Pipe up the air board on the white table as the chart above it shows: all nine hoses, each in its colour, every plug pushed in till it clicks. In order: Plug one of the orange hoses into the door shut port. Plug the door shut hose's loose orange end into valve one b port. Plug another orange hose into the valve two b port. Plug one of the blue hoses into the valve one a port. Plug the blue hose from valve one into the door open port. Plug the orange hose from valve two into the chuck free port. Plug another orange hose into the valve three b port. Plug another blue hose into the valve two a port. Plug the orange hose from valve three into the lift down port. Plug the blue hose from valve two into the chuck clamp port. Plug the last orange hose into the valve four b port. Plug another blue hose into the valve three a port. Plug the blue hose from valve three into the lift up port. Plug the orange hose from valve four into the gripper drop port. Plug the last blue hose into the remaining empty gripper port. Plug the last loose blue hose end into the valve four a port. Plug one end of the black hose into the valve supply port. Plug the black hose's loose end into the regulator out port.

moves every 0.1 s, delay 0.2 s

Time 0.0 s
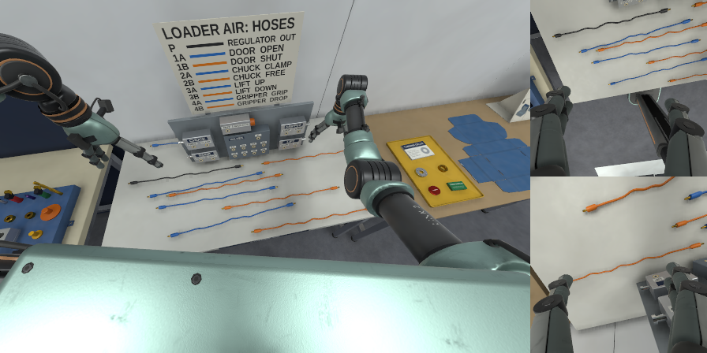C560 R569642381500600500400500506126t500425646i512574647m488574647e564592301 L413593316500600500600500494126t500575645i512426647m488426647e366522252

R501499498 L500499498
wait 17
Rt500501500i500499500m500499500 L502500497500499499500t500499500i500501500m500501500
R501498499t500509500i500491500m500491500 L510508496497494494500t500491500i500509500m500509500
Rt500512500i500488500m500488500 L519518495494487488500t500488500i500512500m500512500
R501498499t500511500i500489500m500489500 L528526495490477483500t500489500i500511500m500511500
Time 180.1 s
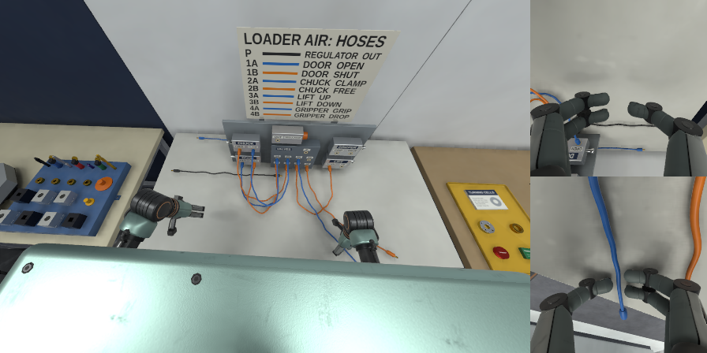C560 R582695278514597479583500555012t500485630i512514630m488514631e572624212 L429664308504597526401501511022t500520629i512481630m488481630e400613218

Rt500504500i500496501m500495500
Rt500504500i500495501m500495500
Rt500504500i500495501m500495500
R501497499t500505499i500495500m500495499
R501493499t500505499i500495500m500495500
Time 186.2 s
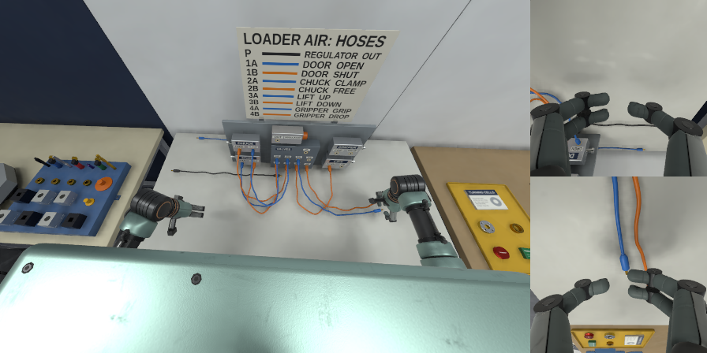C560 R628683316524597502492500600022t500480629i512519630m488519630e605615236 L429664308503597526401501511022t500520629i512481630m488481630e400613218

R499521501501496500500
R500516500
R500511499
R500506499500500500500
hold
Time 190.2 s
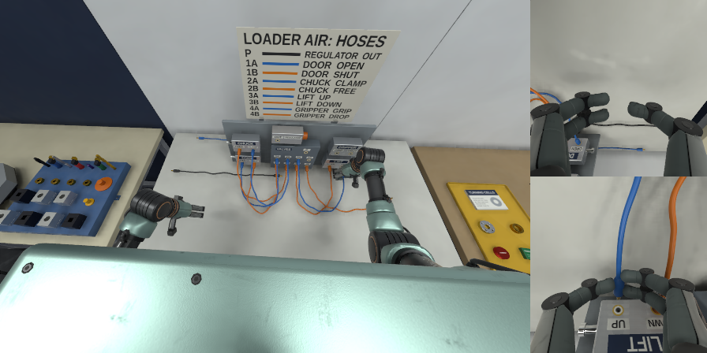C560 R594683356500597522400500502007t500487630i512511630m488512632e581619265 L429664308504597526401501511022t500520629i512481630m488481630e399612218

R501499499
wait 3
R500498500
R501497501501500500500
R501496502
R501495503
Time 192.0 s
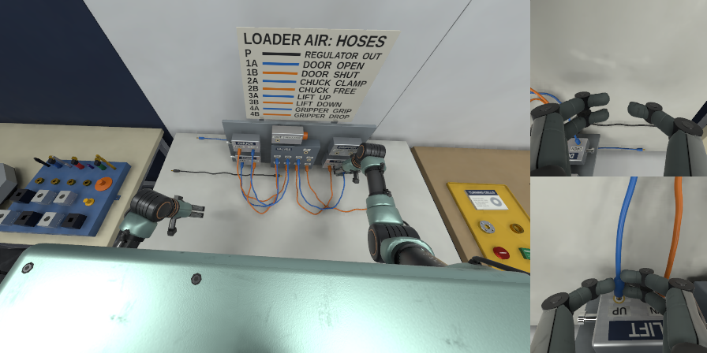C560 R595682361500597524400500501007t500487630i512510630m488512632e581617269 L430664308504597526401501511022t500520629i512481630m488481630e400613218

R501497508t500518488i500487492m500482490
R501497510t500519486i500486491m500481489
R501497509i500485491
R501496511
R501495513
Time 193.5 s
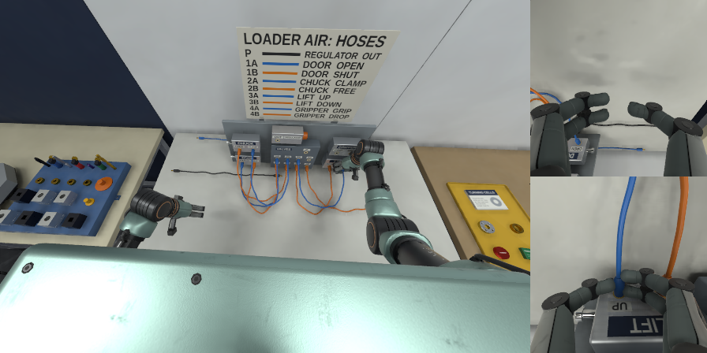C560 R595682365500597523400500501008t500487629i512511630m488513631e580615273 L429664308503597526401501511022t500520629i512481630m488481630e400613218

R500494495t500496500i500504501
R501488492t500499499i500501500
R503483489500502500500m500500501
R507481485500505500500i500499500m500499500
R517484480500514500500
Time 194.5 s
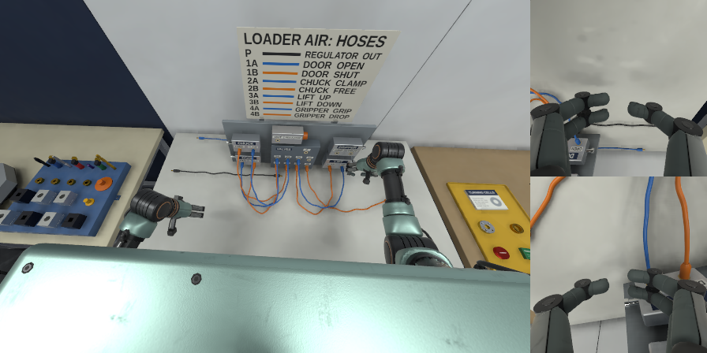C560 R608672353509597523406500535022t500480629i512519630m488519631e589618262 L430664308504597526401501511022t500520629i512481630m488481630e400612218

R542499472500532500500
R542499472500532499500
R542499473500532499500
R539501474500530499500
R535503478500526499500
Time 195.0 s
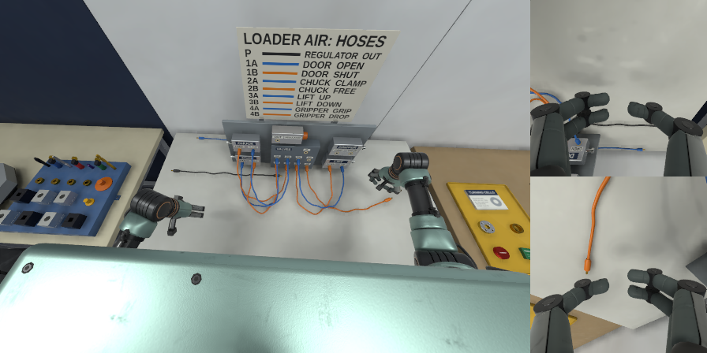C560 R630673339521597515440500580022t500480629i512519630m488519631e602614252 L429664308504597526401501511022t500520629i512481630m488481630e399613218

R527506482500520500500
R516508489500513500500
R508508494500507500500
hold
hold
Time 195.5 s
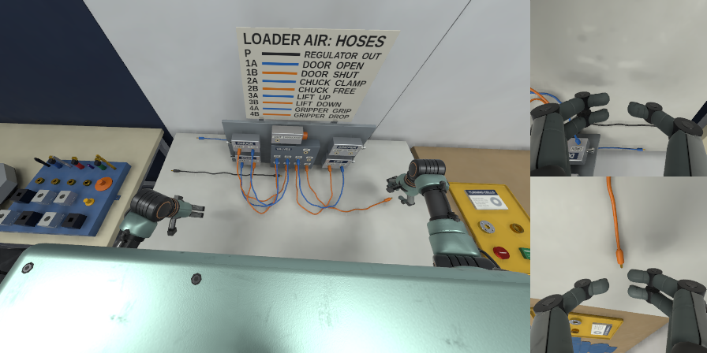C560 R644676330525597507473500596022t500480629i512519630m488519631e609610249 L429664308503597526401500511022t500520629i512481630m488481630e399613218

R500499499
hold
R500500499
R499504500500498500500
R499509501500495500500
R499518502500493500500
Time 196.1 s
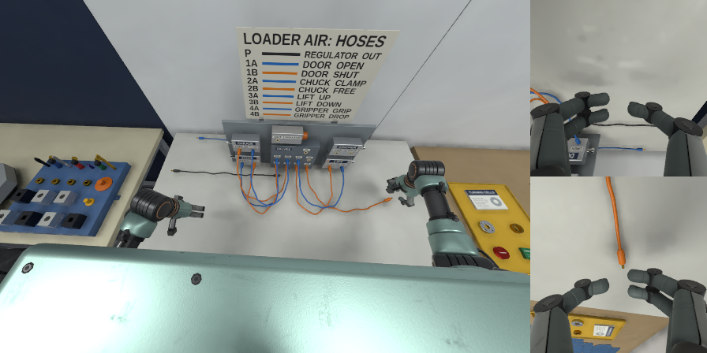C560 R645677329525597506474500597022t500480629i512519630m488519631e609610250 L429664308503597526401501511022t500520629i512481630m488481630e399613218

R499525502500492501500
R499527502501494501500
R500526501501496500500
R499521499
R500516499
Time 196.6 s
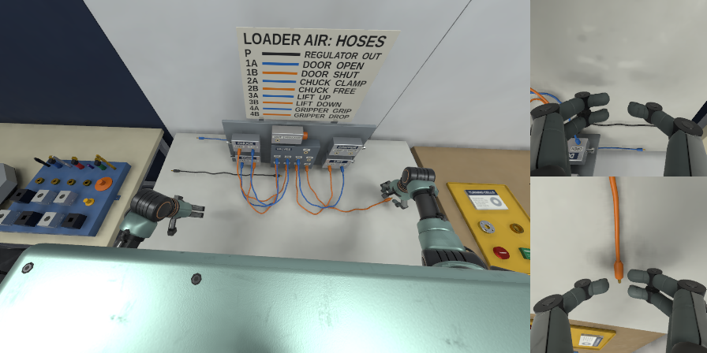C560 R645689331523597509464500593022t500480629i512519630m488519631e605612252 L429664308503597526401501511022t500520629i512481630m488481630e399613218

R500510499
R500506499
R499503499
hold
hold
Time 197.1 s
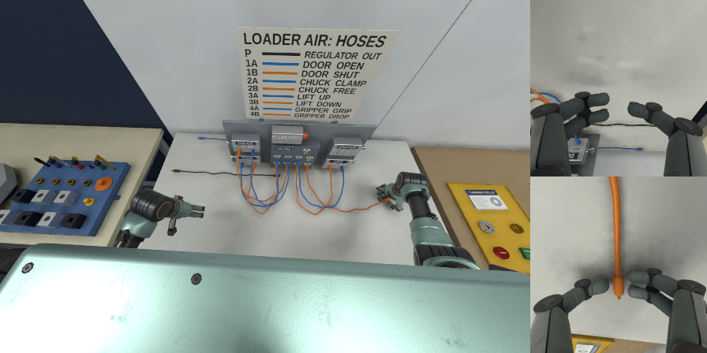C560 R645695331523597510463500593022t500480629i512518630m488519631e602613255 L429664308504597526401501511022t500520629i512481630m488481630e400613218

R498501498t500505500i500496501m500495500
R496500497
Rm500495500
Rt500503500i500496501m500495500
Rt500503500i500496501m500495500
Rt500503500i500496501m500495500
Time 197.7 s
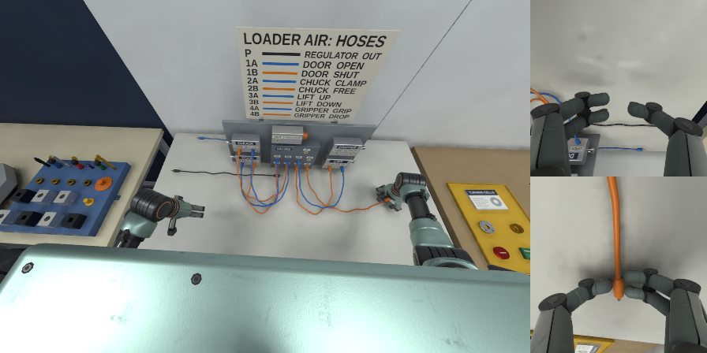C560 R644695331523597510463500593013t500484629i512514630m488514631e602613255 L429664308504597526401501511022t500520629i512481630m488481630e400613218

Rt500498500i500496501m500501500
Ri500496501
Ri500496500m500501499
Rt500504498i500499499m500496498
Rt500512494i500494496m500490495
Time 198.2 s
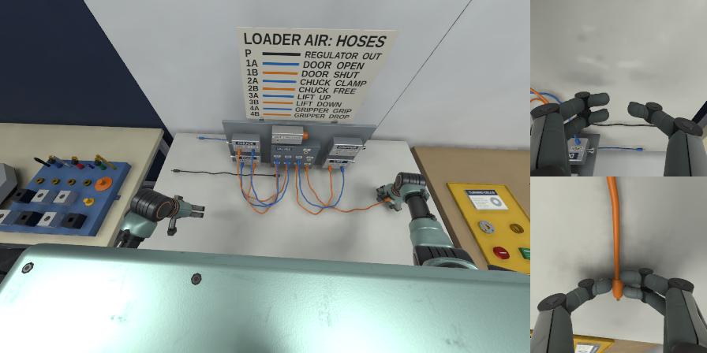C560 R644695331523597510463500593011t500483630i512509630m488513631e602613255 L430664308504597526401501511022t500520629i512481630m488481630e400613218

Rt500518489i500489493m500485492
R500494499t500519488i500486492m500485491
R498487499500499500500
R490476503500493500500t500517489i500487493m500485492
R479468507500486500500t500514491i500490494m500487493
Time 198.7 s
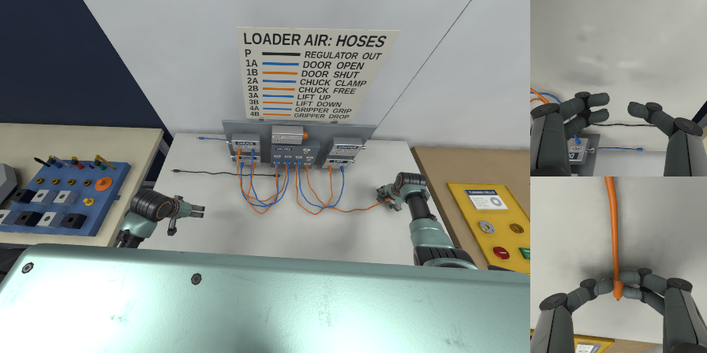C560 R644694330523597510463500593007t500486629i512508630m488512630e602613254 L429664308503597526401501511022t500520629i512481630m488481630e399613218

R466465512500477500500
R457467516499471501500t500516490i500488493m500485492
R453468519499468501500t500518488i500487492m500484491
R454469521499469501500t500519487i500485491m500483490
R454469520499469501500t500519486m500482489
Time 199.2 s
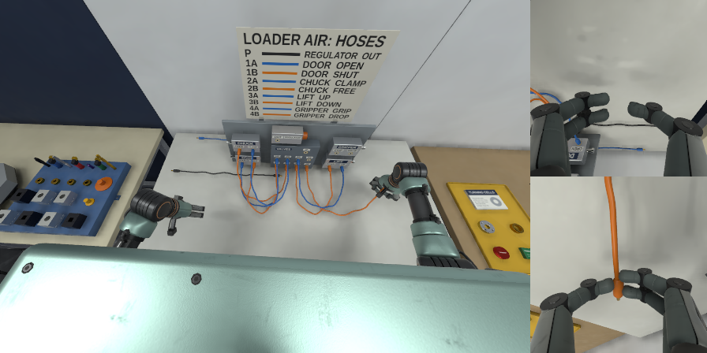C560 R628679337518597516432500573007t500486630i512508630m488512631e603614249 L429664308503597526401500511022t500520629i512481630m488481630e399613218

R453467520500468501500
R455468518500469500500i500485490
R456470519499470500500
R462476521499474500500t500518488i500486492m500483491
R471482522499480501500t500516489i500488492m500485491
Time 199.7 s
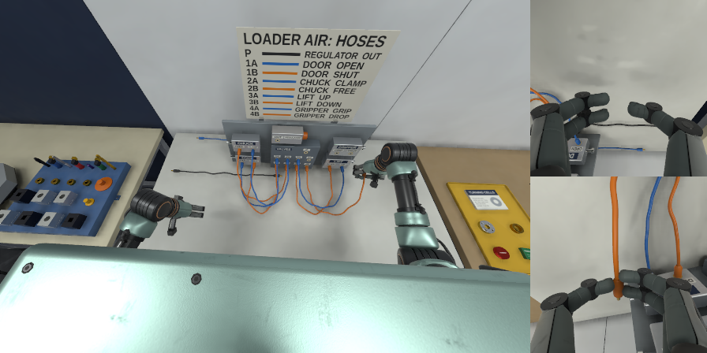C560 R604663347507597523403501526006t500487630i512508630m488512631e595618254 L429664308503597526401501511022t500520629i512481630m488481630e399613218

R483491518499488501500t500515491i500489494m500486493
R494497513i500489493
R500500506
R501499501501500500500
hold
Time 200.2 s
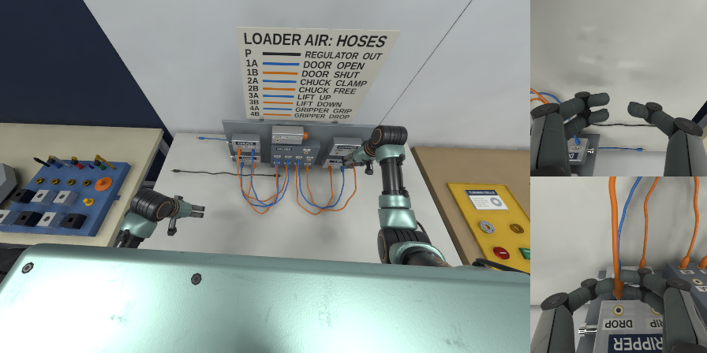C560 R594657356500598522400500501006t500487630i512508631m488512632e586617265 L430664308504597526401501511022t500520629i512481630m488481630e400613218

hold
hold
R500497501501501500500
R500495502502501500500
R499495503503501500500
R499496503503501500500
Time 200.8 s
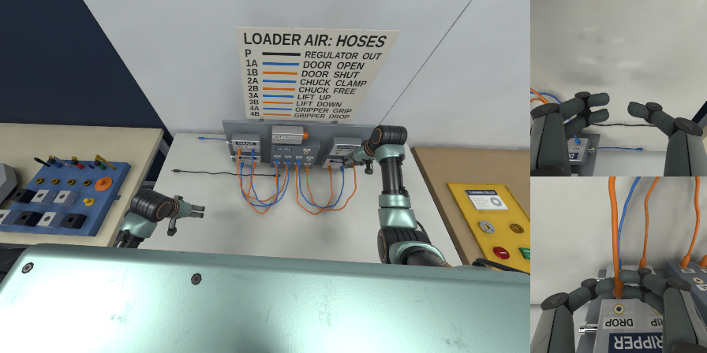C560 R594657357500597523400500502006t500487630i512508631m488511632e586617266 L429664308504597526401501511022t500520629i512481630m488481630e400613218

R500497504
R500497505
R500498505
R500499505
R501499505
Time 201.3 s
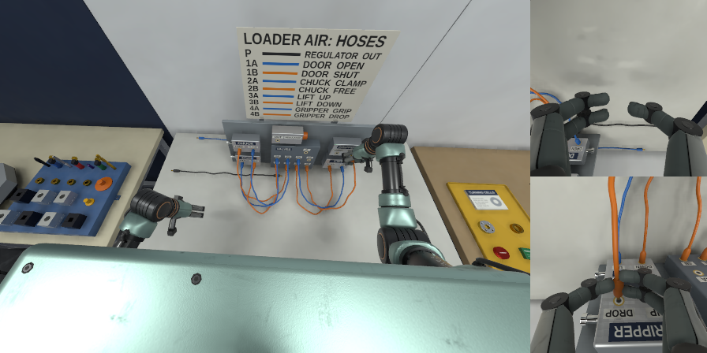C560 R594655359501596527400500503006t500487630i512508631m488511632e586617267 L429664308504597526401501511022t500520629i512481630m488481630e400613218

R501499504
R501498505t500516489i500488492m500485491
R501498507t500518487i500486491m500483490
R501497508t500519486i500485490m500482489
R500497508t500520485i500484489m500481488
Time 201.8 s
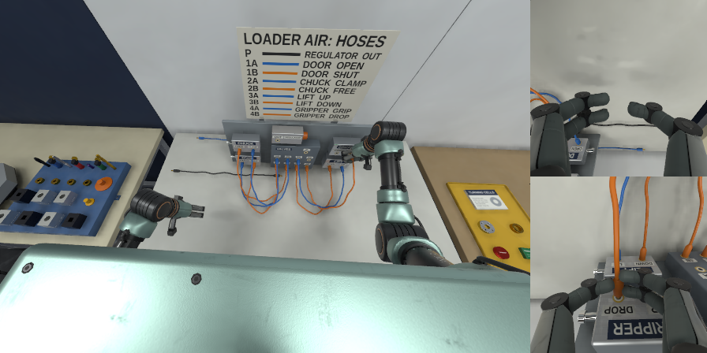C560 R594655362501597526400500503006t500487630i512508631m488512632e585616270 L430664308504596526401501511022t500520629i512481630m488481630e400613218

R500497509
R500497511
R501496513
R501496515
hold
